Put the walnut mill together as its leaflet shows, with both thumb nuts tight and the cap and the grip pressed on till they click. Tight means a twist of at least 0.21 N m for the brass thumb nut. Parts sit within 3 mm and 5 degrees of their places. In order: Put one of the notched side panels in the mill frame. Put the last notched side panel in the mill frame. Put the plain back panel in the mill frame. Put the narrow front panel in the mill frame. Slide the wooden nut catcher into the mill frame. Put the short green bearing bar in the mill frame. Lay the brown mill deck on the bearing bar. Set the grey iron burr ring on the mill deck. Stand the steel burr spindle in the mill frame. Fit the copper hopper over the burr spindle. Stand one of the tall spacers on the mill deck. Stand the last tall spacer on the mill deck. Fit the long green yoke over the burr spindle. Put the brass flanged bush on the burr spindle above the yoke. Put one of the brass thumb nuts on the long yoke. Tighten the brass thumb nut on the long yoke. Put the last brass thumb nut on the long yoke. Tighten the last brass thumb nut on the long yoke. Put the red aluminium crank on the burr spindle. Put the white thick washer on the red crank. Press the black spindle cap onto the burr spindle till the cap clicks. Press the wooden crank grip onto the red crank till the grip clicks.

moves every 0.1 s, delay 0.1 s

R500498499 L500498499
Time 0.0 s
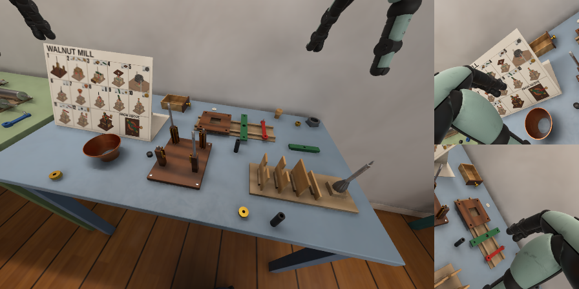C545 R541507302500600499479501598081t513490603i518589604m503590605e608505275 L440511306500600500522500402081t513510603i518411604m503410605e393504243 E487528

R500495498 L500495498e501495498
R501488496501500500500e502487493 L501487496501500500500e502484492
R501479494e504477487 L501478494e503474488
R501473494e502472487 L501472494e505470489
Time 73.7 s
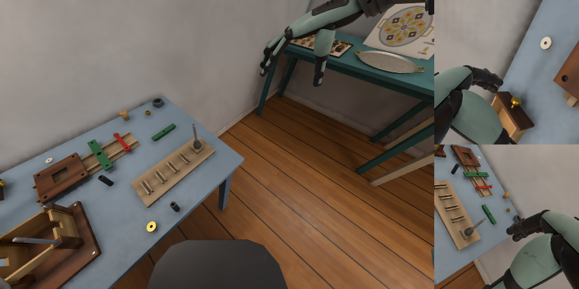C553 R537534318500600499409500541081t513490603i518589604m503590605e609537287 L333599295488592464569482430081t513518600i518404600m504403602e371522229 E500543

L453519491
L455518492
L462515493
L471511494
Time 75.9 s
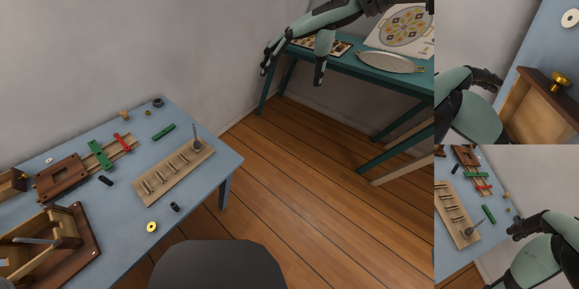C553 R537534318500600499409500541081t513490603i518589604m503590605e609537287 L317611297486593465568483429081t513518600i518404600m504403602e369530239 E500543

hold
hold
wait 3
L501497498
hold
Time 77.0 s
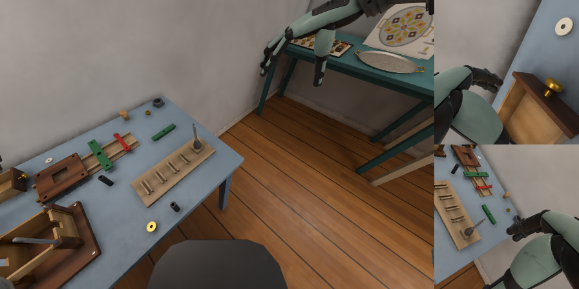C553 R537534318500600499409500541081t513490603i518589604m503590605e609537287 L318611298486593465568483428081t513518600i518404600m504403602e370530238 E500543

L501520499
L501517499
L501510499
hold
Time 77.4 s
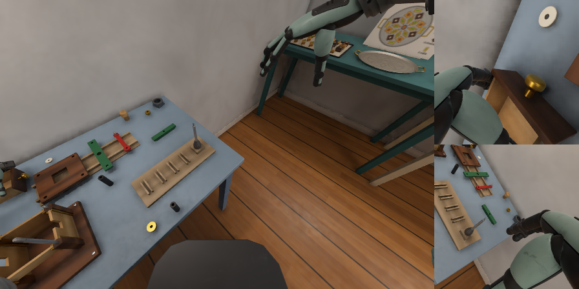C553 R537534318500600499409500541081t513490603i518589604m503590605e609537287 L318620298486592464567482428081t513518600i518404600m504403602e369534241 E500543

hold
hold
Lt498500500i501504502m500506503
L501498499t498492503i501510503m500510502
Lt499492503i501510503m500510502
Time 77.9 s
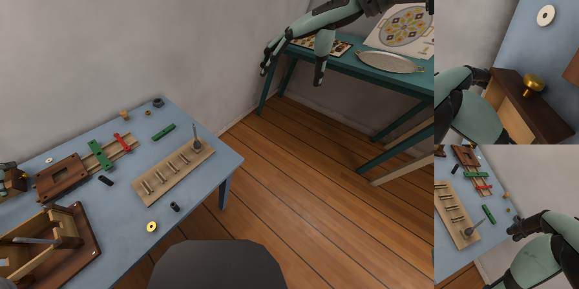C553 R537534318500600499409500541081t513490603i518589604m503590605e609537287 L318621298486592464567482428081t512518600i518404600m504404602e369534242 E500543

Li500504502m500510501
Li500510502m500510501
Lt500497501
hold
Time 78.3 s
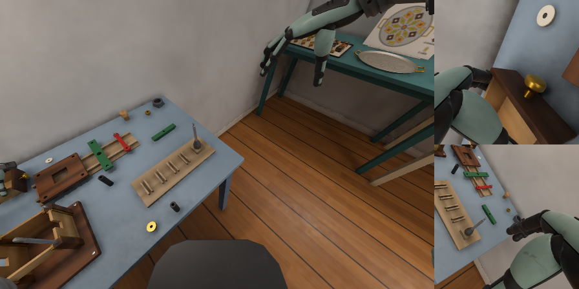C553 R537534318500600499409500541081t513490603i518589604m503590605e609537287 L318621298486592464567482428081t511514601i518412603m504413604e369534242 E500543

Lt498495502i500505501
hold
hold
hold
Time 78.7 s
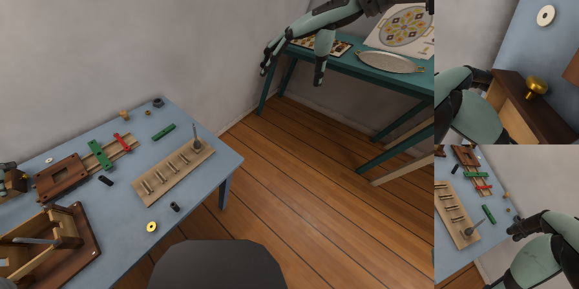C553 R537534318500600499409500541081t513490603i518589604m503590605e609537287 L318621298486592464567482428081t511517601i518414603m504415604e369534242 E500543

hold
R513509497500505500500 L502487499
R527519496500511500500 L505476500
R537525495501515500500 L521472502
R542530494500517500500e532519463 L539473505
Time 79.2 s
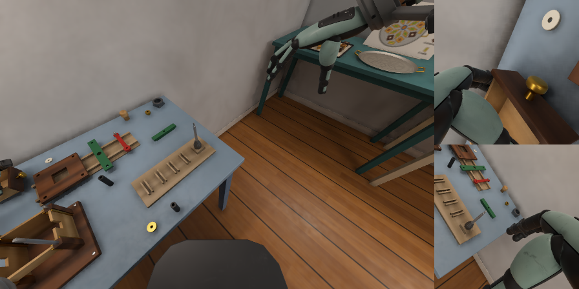C553 R542539317500600499413500549081t513490603i518589604m503590605e615539282 L320616298486592464567482428081t510517601i518414603m504415604e370532239 E500543

R543532493500518500500e529519460 L548475507
R542532494500519500500 L550477508
R541532495500518500500 L550478509
R541531495500517499500e518513456 L550479509
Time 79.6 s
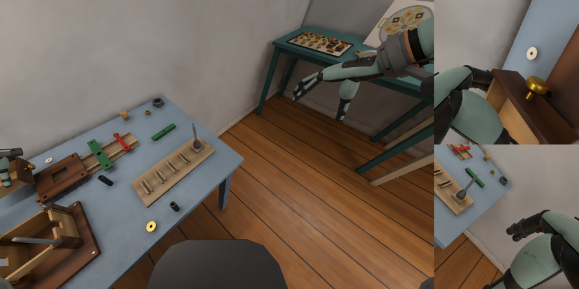C553 R560553315499600500430499571081t513490603i518589604m503590605e628547263 L338605301486592465567483428081t510517601i518414603m504415604e370525234 E500543

R536527494499516499500e513514463 L551479509499502499500
R530522495499513499500e507514474 L552478508499504499500
R517513497500507499500e503509486 L552479508500505500500
L551479509500507500500
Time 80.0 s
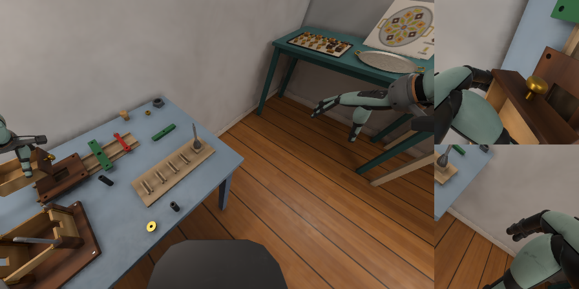C553 R574564314499600500446499584081t513490603i518589604m503590605e634553247 L357598305485592465565483426081t510517601i518414603m504415604e371524235 E500543

R501499499 L551479509499510499500
L552479508499512499500
L552479508500515499500
L552478508500517499500
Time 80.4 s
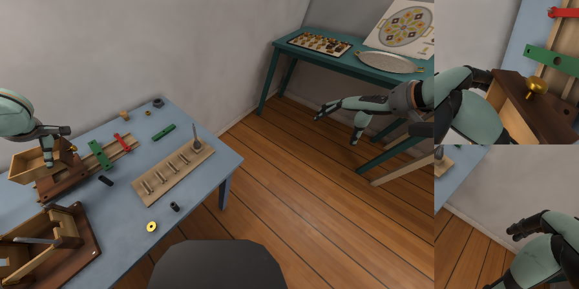C553 R577567314500600500450500586081t513490603i518589604m503590605e635554245 L382588310480592468554483417081t510517601i518414603m504415604e371525239 E500543

L552478507500520500500
R500499499 L552479507499522500500
L552479507499524499500e507500526
L552479507500526499500
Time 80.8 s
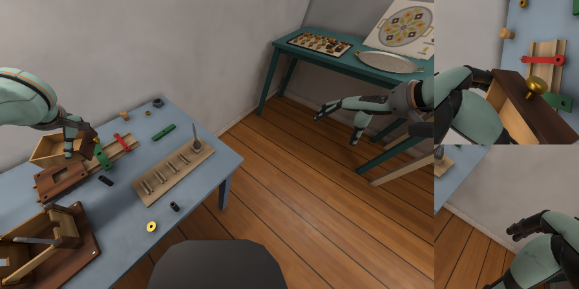C553 R577567314500600500450500586081t513490603i518589604m503590605e634554245 L405579313471592475527483405081t510517601i518414603m504415604e372526248 E500543

L552478507500528499500
L552478507500529499500
L551479506500529500500
L550480506500529500500
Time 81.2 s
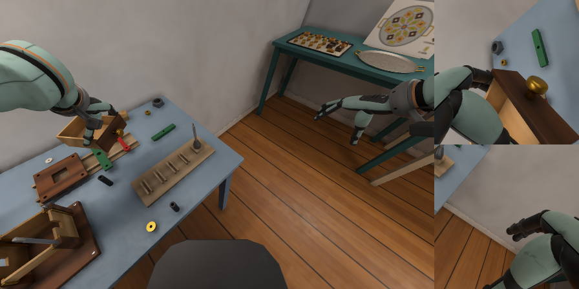C553 R577567314500600500450500586081t513490603i518589604m503590605e634554245 L427570317463592489486483402081t510517601i518414603m504415604e376525260 E500543

L543482505499525499500
L533485504499519499500
L519491502500511499500
hold
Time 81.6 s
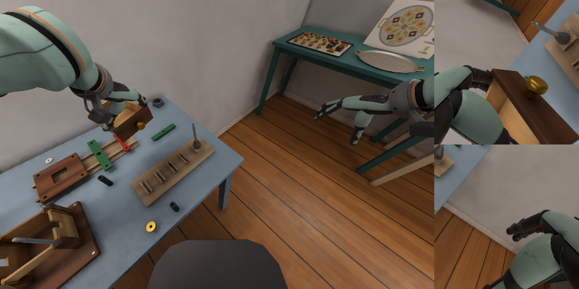C553 R577567314500600500450500586081t513490603i518589604m503590605e634554245 L445563320461592502452482414081t510517601i518414603m504415604e382525271 E500543

hold
hold
hold
hold
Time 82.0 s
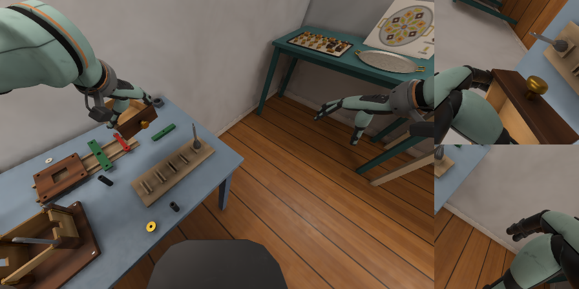C553 R577567314500600500450500586081t513490603i518589604m503590605e634554245 L447562321462592503449482416081t510517601i518414603m504415604e383526272 E500543

hold
L499499499
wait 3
B499501503
B497505513
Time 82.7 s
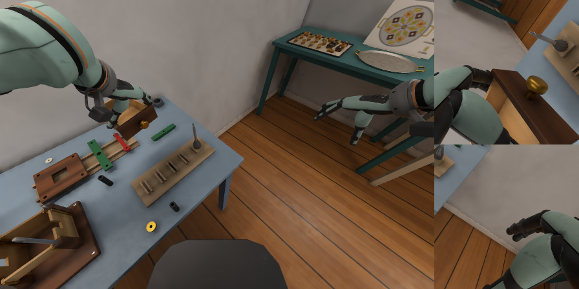C553 R577567314500600500450500586081t513490603i518589604m503590605e634554245 L447562321462592503449482416081t510517601i518414603m504415604e383526272 E500543

B494510527
B490515541
B487520553
B485523562
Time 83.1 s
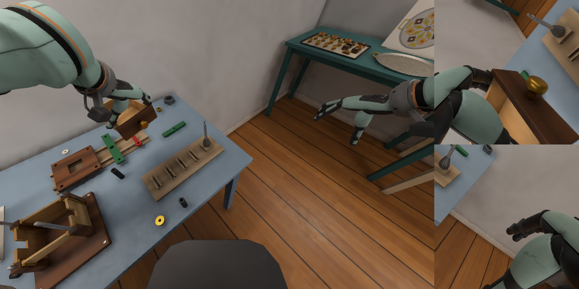C553 R576567313500600500450500586081t513490603i518589604m503590605e631553246 L446562320462592503449482416081t510517601i518414603m504415604e379526268 E500543

B484524568
B483525571
B483525570
B484524567
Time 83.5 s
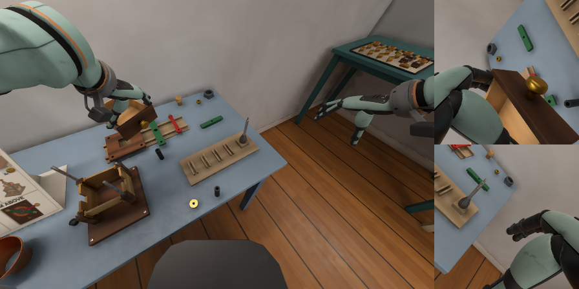C553 R577567313500600500450500586081t513490603i518589604m503590605e632554247 L447562320462593503449482416081t510517601i518414603m504415604e380526267 E500543

B486522560
B488519551
B491515539
B494510526
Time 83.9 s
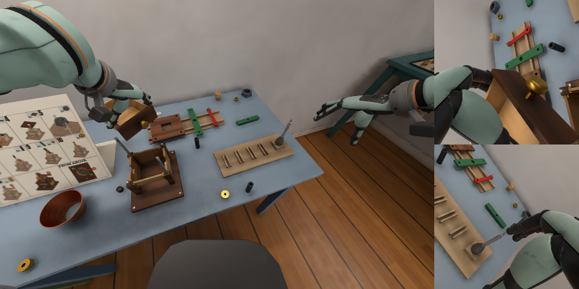C553 R577566314501600500450500586081t513490603i518589604m503590605e635554245 L447563321462593504449483416081t510517601i518414603m504415604e384526272 E500543

B497504512
B499503509
B500508518
B500514532
